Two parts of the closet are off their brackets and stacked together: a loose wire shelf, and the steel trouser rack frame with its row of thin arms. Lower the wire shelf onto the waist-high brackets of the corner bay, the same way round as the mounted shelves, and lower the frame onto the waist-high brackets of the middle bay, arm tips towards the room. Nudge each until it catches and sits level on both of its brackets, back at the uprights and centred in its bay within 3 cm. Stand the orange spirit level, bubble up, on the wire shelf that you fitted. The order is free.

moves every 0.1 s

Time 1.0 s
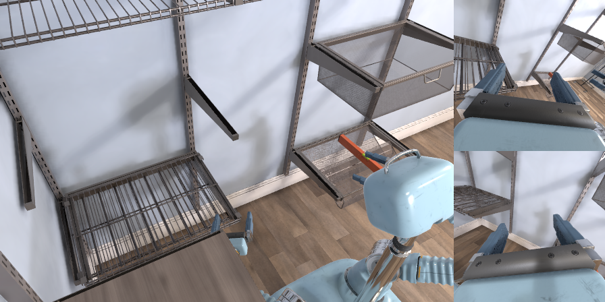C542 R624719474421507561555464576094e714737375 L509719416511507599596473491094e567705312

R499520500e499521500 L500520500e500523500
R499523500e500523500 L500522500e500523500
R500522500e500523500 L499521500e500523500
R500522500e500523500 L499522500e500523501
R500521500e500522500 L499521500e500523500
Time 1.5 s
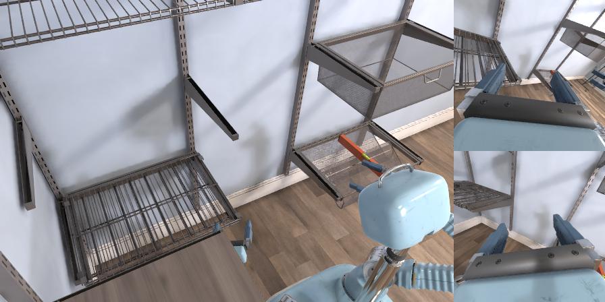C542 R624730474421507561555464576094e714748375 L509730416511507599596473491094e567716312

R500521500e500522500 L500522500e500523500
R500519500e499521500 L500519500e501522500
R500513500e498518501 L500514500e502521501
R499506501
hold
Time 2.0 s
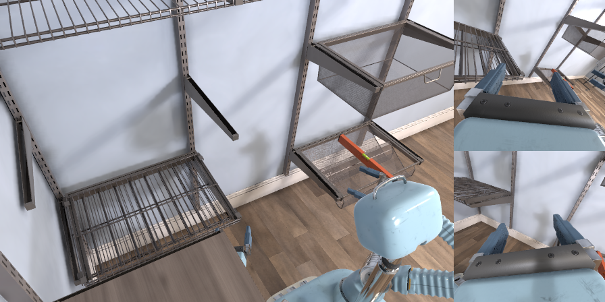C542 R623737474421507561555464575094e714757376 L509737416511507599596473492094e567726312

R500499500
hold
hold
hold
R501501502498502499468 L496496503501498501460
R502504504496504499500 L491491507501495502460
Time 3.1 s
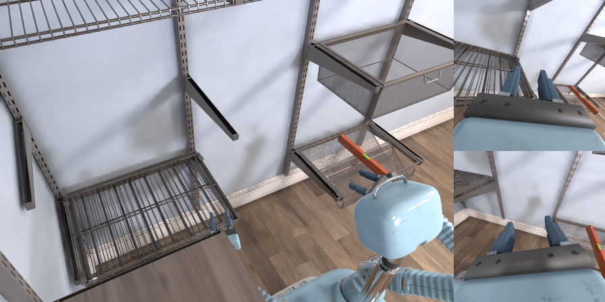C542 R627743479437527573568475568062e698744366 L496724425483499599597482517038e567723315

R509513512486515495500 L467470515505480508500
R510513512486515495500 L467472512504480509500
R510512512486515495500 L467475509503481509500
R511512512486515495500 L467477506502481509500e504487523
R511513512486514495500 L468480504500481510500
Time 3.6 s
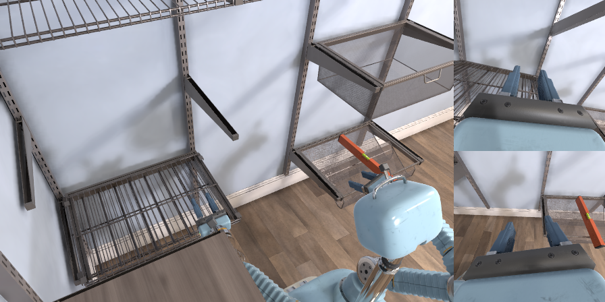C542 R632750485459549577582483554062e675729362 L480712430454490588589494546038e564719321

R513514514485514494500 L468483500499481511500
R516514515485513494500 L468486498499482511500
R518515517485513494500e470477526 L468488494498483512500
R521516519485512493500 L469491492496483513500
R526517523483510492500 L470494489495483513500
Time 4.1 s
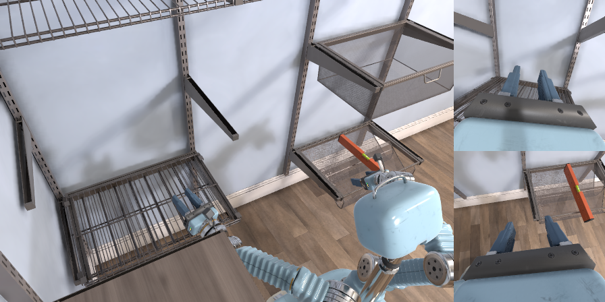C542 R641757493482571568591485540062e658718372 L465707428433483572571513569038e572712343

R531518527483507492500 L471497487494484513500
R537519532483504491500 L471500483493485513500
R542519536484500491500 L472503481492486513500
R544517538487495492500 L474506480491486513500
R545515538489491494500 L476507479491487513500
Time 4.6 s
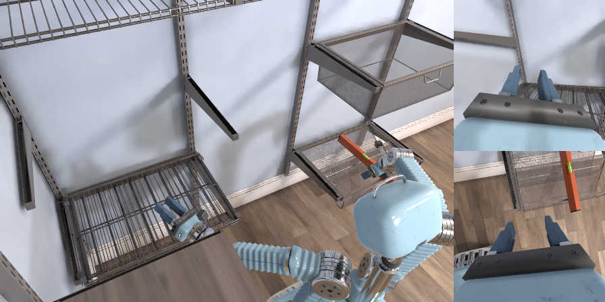C542 R660767510493588547589484543062e659710400 L451708420422475557547536580038e573710362

R544514538492488495500 L478510479490488514500
R544514538494487496500 L480513480489490514500
R545516538497487498500 L483516481488491515500
R544517536500488501500 L487518482488493515500
R544521535504490504500 L491522483487495515500
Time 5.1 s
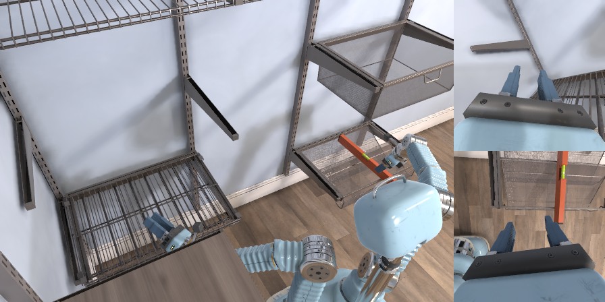C542 R681775529487591538577485562062e670713426 L443716411421466551523560576038e566709374

R541523532509493508500 L495524485486497515500e475499507
R537525528512496511500 L499528487486499515500e472499503
R531523523515499513500 L502529489486501514500e471499499
R525521517516501514500 L505530490486503514500e470499494
R521519513517503514500 L508532492485505514500
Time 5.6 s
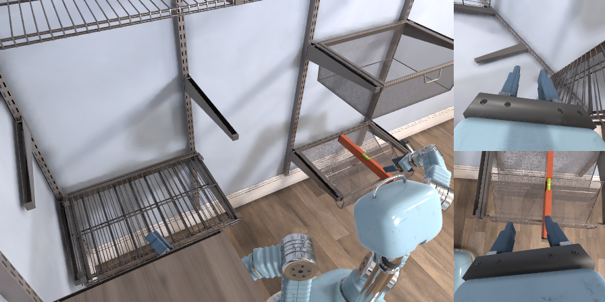C542 R696788541468577555577488563062e678721440 L444730405430461560505581559038e553709375

R517517509517504514500 L512534494484506513500
R515516507516505514500 L514535495484507512500
R513515505515505515500 L516536497484508511500
R511514504515505515500 L518537497485509510500
R511513503515506514500 L519536498485509510500
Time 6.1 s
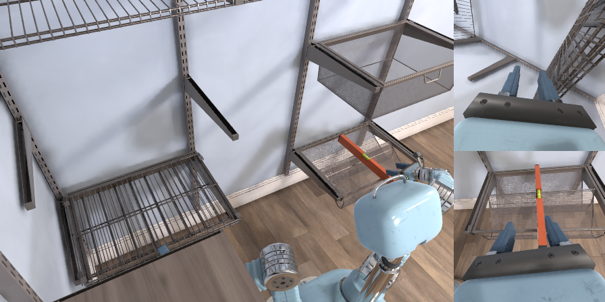C542 R703796544457551574584492554062e686727444 L451748404445467577494593536038e539709368

R511513503515506514500 L518534498486509509500
R511513503515505514500 L514526499489508507500
R510512502514505513500 L509518499492505504500
R508508501511504510500 L504508499496503502500
R506504501507503506500
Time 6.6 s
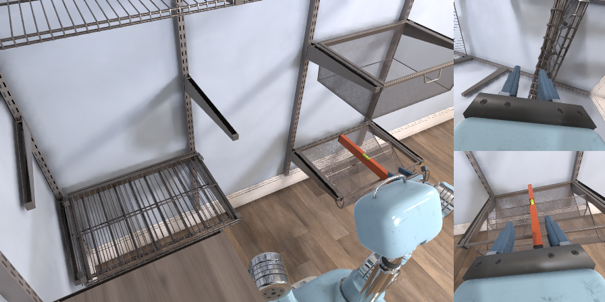C542 R708802545456525586589499546062e694735447 L456758403455474586488597523038e532711362

R503501500504502503500
L500499500
hold
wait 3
R499497499 L500498499
hold
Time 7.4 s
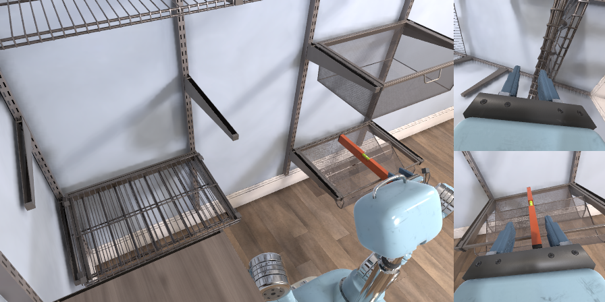C542 R708803545456523587589500545062e696737448 L456758404456474586488597523038e532711361

hold
R500497500 L499499499
hold
hold
R500500501500499500500 L500503501
R499503503 L499507504
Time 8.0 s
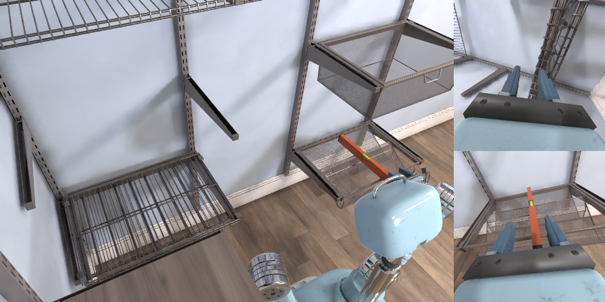C542 R708803545456523587589500545062e696737448 L456758404456474586488597523038e531711361

R498508507 L497511510
R497513510 L495512516499499500500
R497517513 L491506521
R497519514 L489497523
R497518513e509517509 L487492524
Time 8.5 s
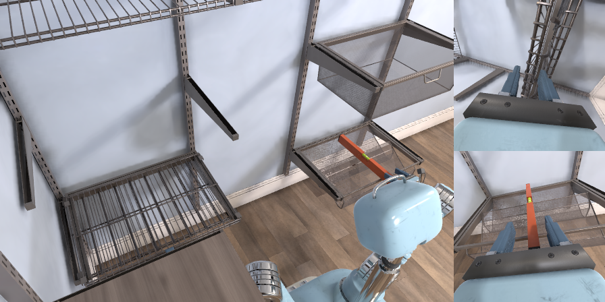C542 R707810551455523587589500546062e698742452 L453762412455475586488597522038e527712357

R497517510 L487491524
R498514506500500500500 L487492523
R498512504 L488492522
R499507502 L491493516
R499504501 L494495511
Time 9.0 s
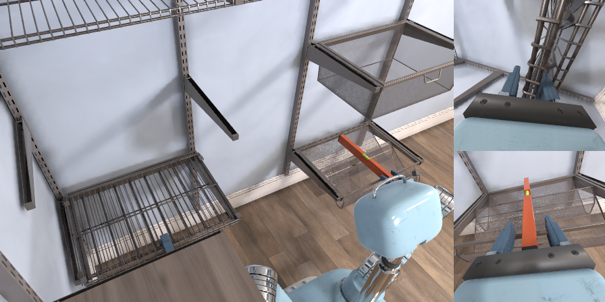C542 R706817554455523586589500546062e701748455 L447758423455475586488597522038e524714355

hold
R500499500
hold
hold
hold
R499498499500500500460 L500499499500500500462
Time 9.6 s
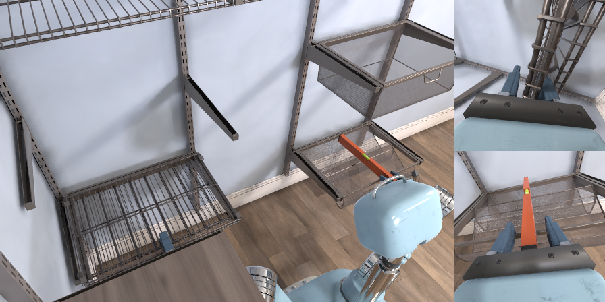C542 R706818554455523587589500546062e701749455 L447758424455475586488597522036e523714355

R499498499500500500460
R500498500500500500460
R500498500500500500460
R500498500500500500469
hold
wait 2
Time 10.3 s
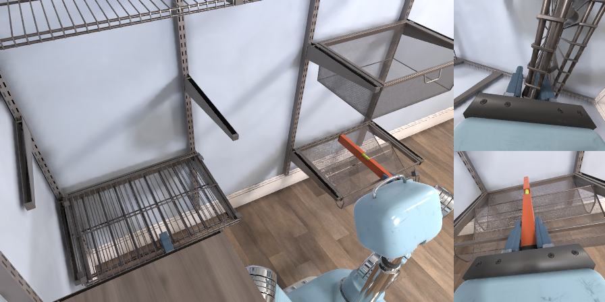C542 R706818554455523587589500546026e701749455 L447758424455475586488597522028e523714355

R500493499 L500494499
R500486499 L500488499501500500500
R499473500501499500500 L499476500
R497462500502498500500 L498465500503500500500
R488455500502495500500 L497455500504500499500
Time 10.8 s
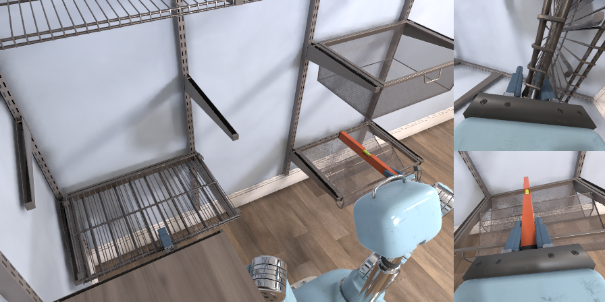C542 R705808554454525585588500547026e698744453 L446750424454480587492598518028e531711360

R477456499501490500500 L495449500508500499500e522494516
R465464498501484500500 L493442502511500499500
R458476498500481499500 L491443503511500498500
R454484497500480498500 L491445503511500497500
R453487497500480498500 L491448502511500498500
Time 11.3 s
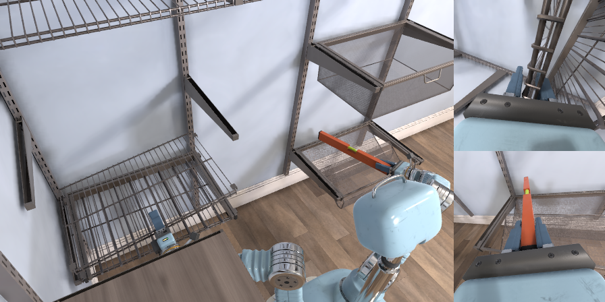C542 R687796553433529568571498570026e693738453 L442727426451480585503597524028e544709368

R450486496500480498500 L491450502510500498500e502499500
R448484494499480499500 L492453502510500498500e500500501
R446480490499482499500 L494462501509500500500e498500500
R445476487498484498500 L497473500509501501500
R444472484498488498500 L499484499
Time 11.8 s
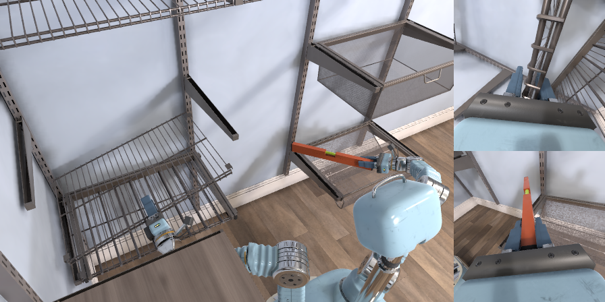C542 R661788549417536543546499589026e686734455 L439712427449480584511595529028e547708369

R444471481497490498500
R447470479497493499500 L500493499
R449469477497495498500
R451467476497498498500
R452466475497500498500
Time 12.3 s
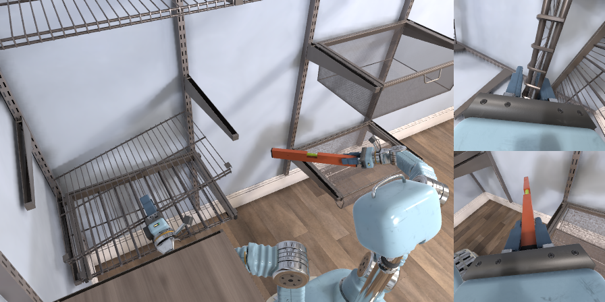C542 R635774539417543534539502592026e676723445 L439711427449480584510595529028e547708369

R453465475497501499500
R454465475497501499500
R455463475497501499500
R456462474498501500500
R458459474499501501500
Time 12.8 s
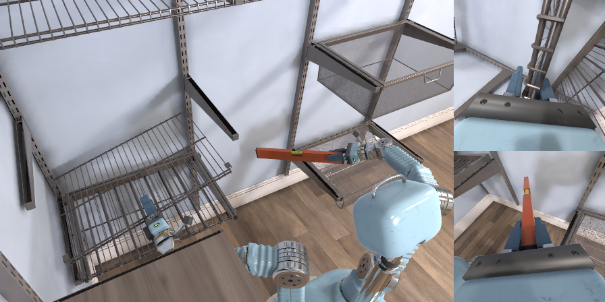C542 R613758526420549534542505591026e669714429 L438711427449480584510595529028e547708369

R460456475500501502500
R464452476501502503500
R467450477502502505500
R470446478504502506500
R473444478505501507500e492496478
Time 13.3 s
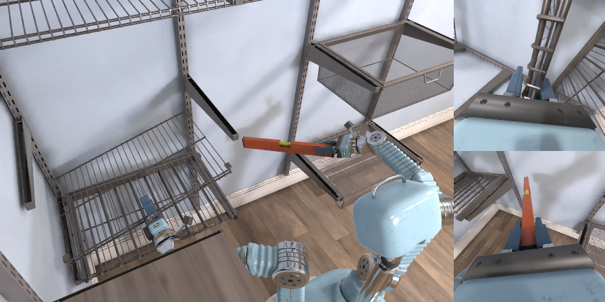C542 R596735515419545538545505589026e665711417 L438711427449480584510595529028e547708369

R478441479507501509500
R481439481507501510500
R485439482508501510500
R489442484509501510500
R493454487508501509500
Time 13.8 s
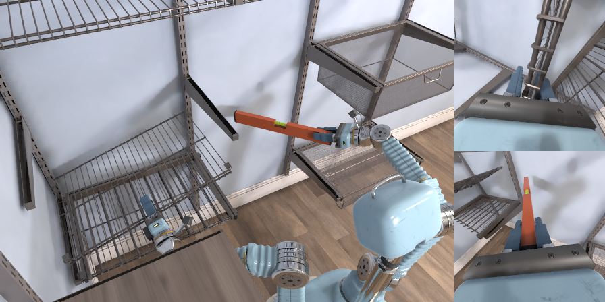C542 R588707506415528544546500589026e663710407 L438711427449480584510595529028e547708369

R497468492505501507500
R499484496
hold
hold
R502497500501500502500
hold
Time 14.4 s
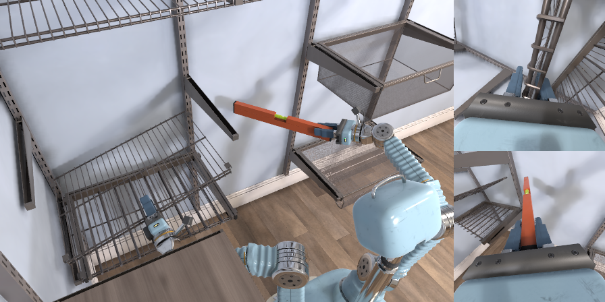C542 R587702505414524545546500589026e663710406 L438711427449480584510595529028e547708369

hold
R501498499501500502500 L501489499
L501484499507500504500
L501474498508500505500
R501497500 L501467498509500506500
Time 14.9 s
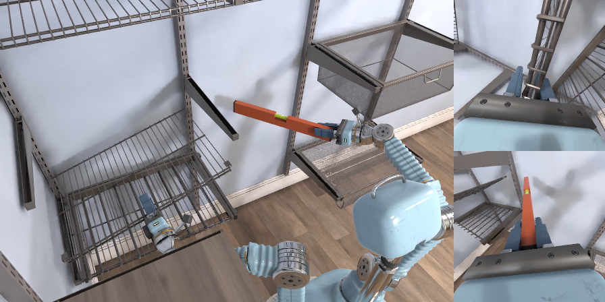C542 R587702505414523545546500589026e663710405 L438708426449478583509595530028e547708369

L501462497509501505500
L501460497509501505500e497500499
L501460498e497501501
L502460499507500505500
L502461499
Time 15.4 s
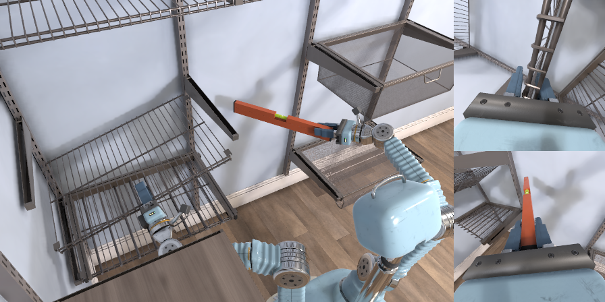C542 R587702505414523545547500589026e663710406 L438693426450476583509594533028e547708369

L502460499
L502461500
L502461499
L505461501e497500500
L509463503e500500503
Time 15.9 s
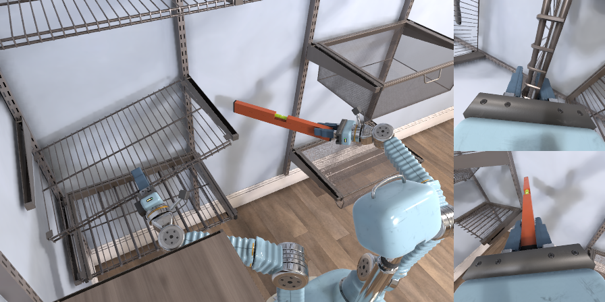C542 R587702505414523545546500589026e663710406 L438677426449475582507594534028e546708368

L516470507
L522475510
L524474511505501507500
L521472510504502508500
L514470505503502510500
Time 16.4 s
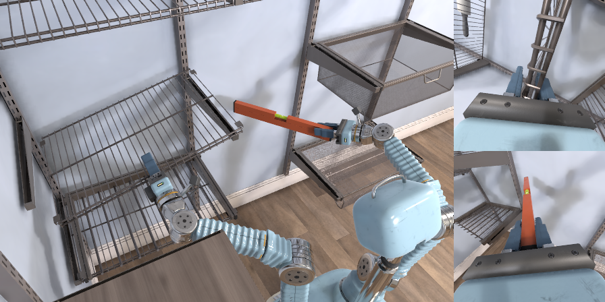C542 R587702505414523545547500589026e663710406 L446668430450475583506594532028e551708371

L508469502504500511500e495500501
L505470501503500511500e492501501
L503471501502500511500
L499473503502501511500
L493475503504501511500
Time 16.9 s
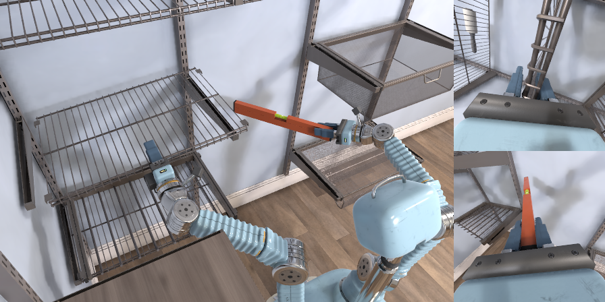C542 R587702505414523545546500589026e663710406 L449657432455475585493597525028e545709371

L485484504505500509500
L479493504505500506500
L477500504
L481502503506501503500e481504491
L489501502
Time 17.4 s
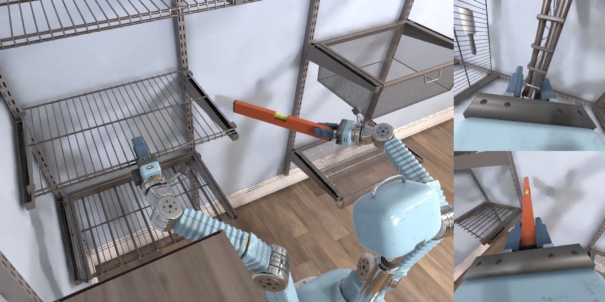C542 R587702505414523545546500589026e663710406 L439657434456474586488596523028e534710367

L495499501
hold
hold
L502491500
hold
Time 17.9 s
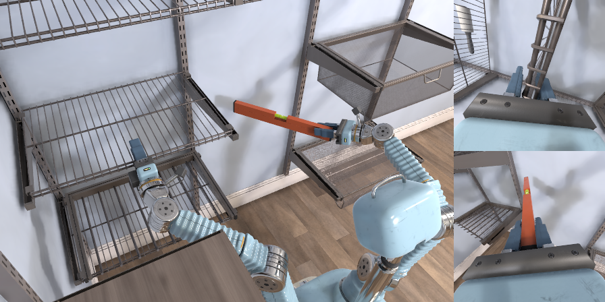C542 R587702505414523545546500589026e663710406 L438659435456474586488596524028e533710367

hold
L501492499506500504500
hold
L500494498506499504500
L500495498
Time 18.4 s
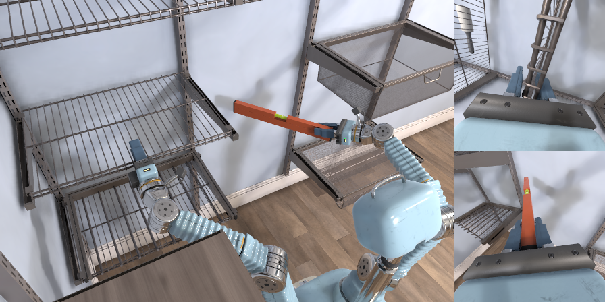C542 R587702505414523545546500589026e663710406 L437660434456473586488596523028e533710367

L500496499
L502495500
L503495500
L504494500
L502496500
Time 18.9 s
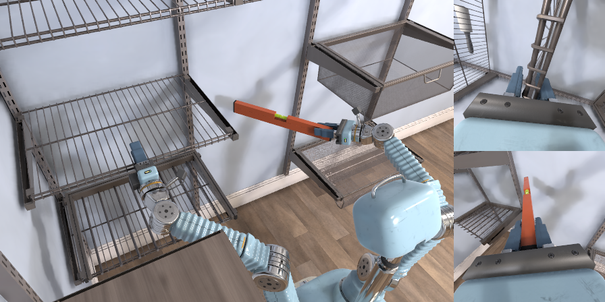C542 R587702505414523545546500589026e663710406 L438661434456473586487596523028e535710367

L501497500507500503500
L499498499
L499496499
L500495499
L500494499
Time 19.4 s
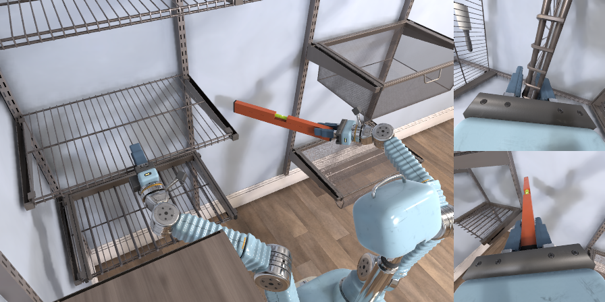C542 R587702505414523545546500589026e663710406 L437663434455473585488596524028e535710367

L500494500505501504500
L502493500
L504493501
L505493501
hold
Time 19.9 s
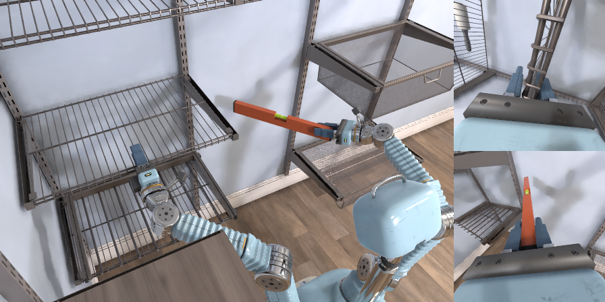C542 R587702505414523545546500589026e663710406 L437664435455473585488596524028e536710367

L504492499
L503491498
L502491498
L500492499
L499493499
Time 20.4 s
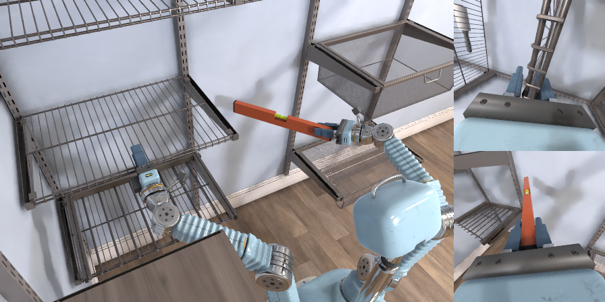C542 R587702505414523545546500589026e663710406 L438664434456473586487596523028e536710367

hold
L502493500
hold
hold
hold
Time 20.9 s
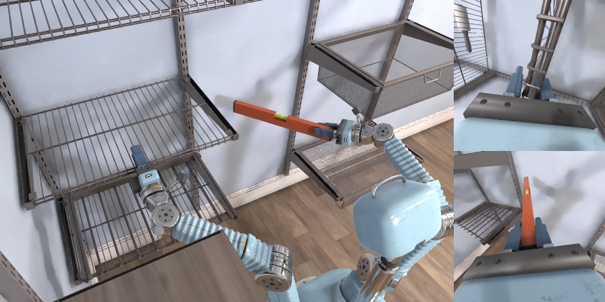C542 R587702505414523545547500589026e663710406 L437665434456473586487596524028e536710367

hold
L501493499
hold
L501494500505500503500
L502494500
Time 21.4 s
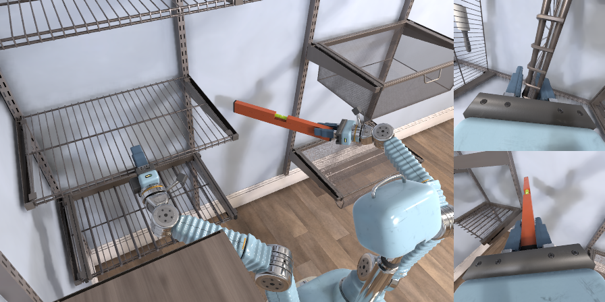C542 R587702505414523545546500589026e663710406 L437665434456473586488596523028e536710367

hold
L501494499
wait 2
L501497499502500502513
L500497500500500500500
L499498500
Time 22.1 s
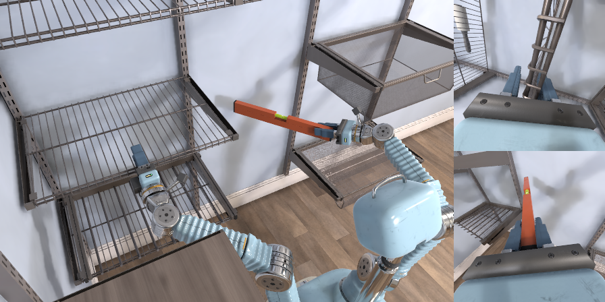C542 R587702505414523545546500589026e663710406 L438665434456474586488597523041e536710367

L499499499501499500500
L504501493501497501500
L509503486500493500500
L515506476500489500500e543497520
L520509469500486500500e552499523
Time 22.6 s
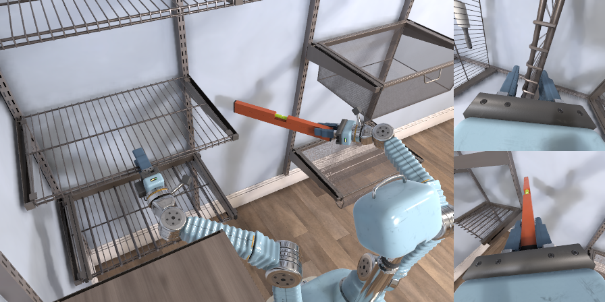C542 R587702505414523545547500589026e663710406 L440667430449474582486597522041e545709371

L520515468501486499500e551501521
L515523475503489496500e541503514
L501534494505498492500e517501504
L488543513506507489500e490499493
L480548524507513487500e472497485
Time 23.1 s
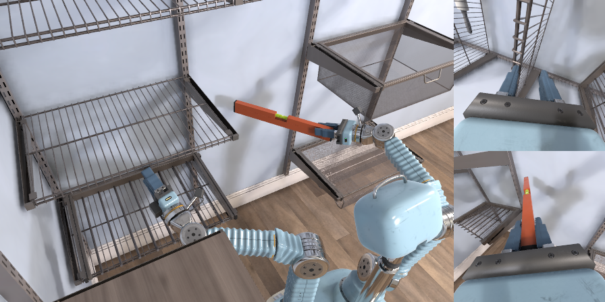C542 R588702505414523545546500589026e663710406 L445679422439473575491596527042e559709375

L476552531507515486500e461498480
L475550533508516486500e454500478
L480546528508516486500
L480546527508515486500
L481545526508515487500
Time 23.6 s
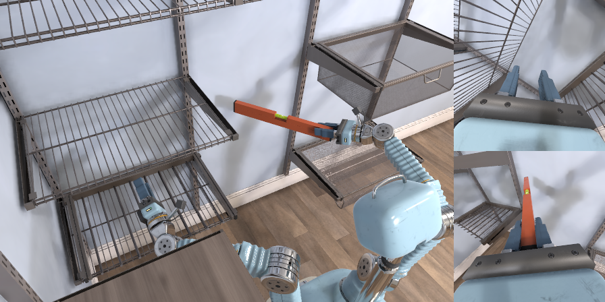C542 R587702505414523545546500589026e663710406 L434703437453474585521590539041e537710364

L485537522507513490500
L489527516505510492500
L495513508
L498504503
hold
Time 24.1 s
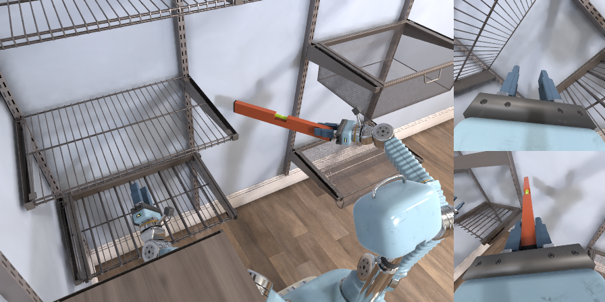C542 R587702505414523545546500589026e663710406 L428715444462473588536584541041e519716353

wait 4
L501497499
hold
hold
L501498499
hold
hold
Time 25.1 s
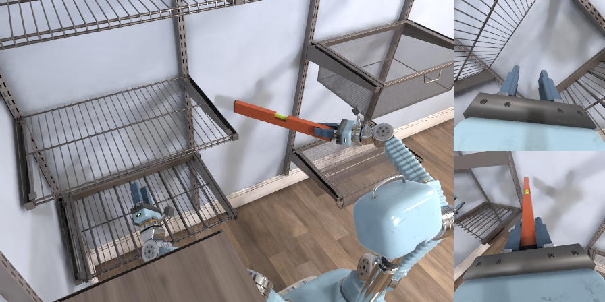C542 R587702505414523545546500589026e663710406 L428715444462473588536584541041e519716353

hold
L500499499501501499500
L499499497501501497500
L497500496501502495500
L495501495501502494500
L493504494501503492500
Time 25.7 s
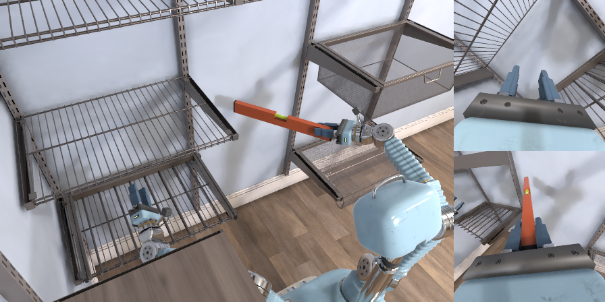C542 R587702505414523545546500589026e663710406 L427716443462474589541581541041e518716353

L491505493501503490500
L490507492500504488500e494503500
L489510492500504486500e493503502
L489513494500504484500e492503503
L486518494499504482500e490505502
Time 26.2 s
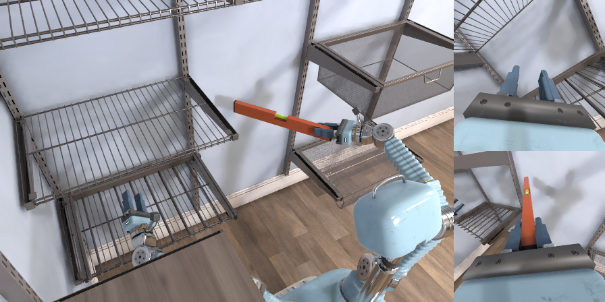C542 R587702505414523545546500589026e663710406 L422721439463481591560570539041e515718352

L486520495498503481500e490505504
L486522496497503480500e490505506
L487524498496502479500e490504507
L488525499495501478500e491504509
L488526499494500478500e492504512
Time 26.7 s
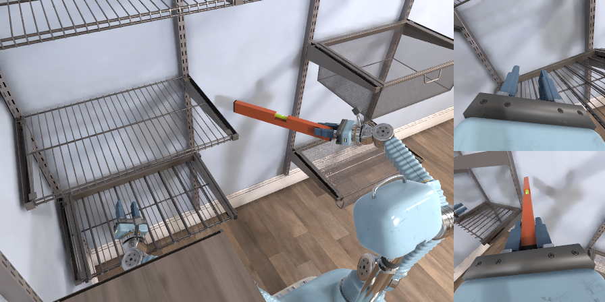C542 R587702505414523545546500589026e663710406 L415733438464498593582547532041e510720355

L490525500494499479500e493503514
L491523500493498480500e495502515
L492521500492496481500e497501515
L493517499492495482500e499501516
L494514499492494483500e500500516
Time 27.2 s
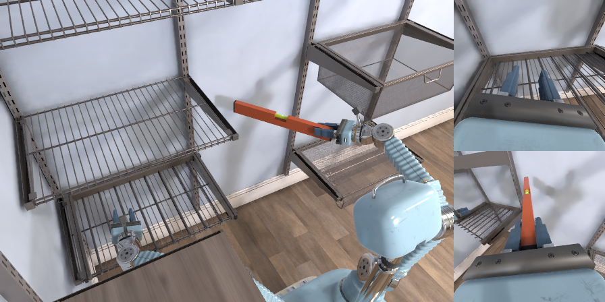C542 R587702505414523545547500589026e663710406 L411744438464521591592521532041e508721362

L495510498493493485500e502499515
L496505497493493488500e503498514
L497503497494493490500e504498514
L498499497495493491500
L499497497496493493500e505498510
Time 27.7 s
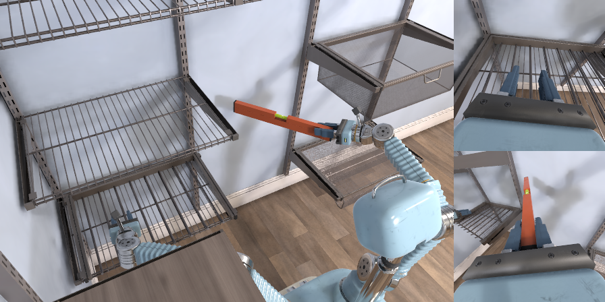C542 R587702505414523545547500589026e663710406 L408748437460538583591506541041e509720369

L499496497496494495500
L500496498497495496500
L499495497498496497500e503499506
Le503499506
L501497499499499499500
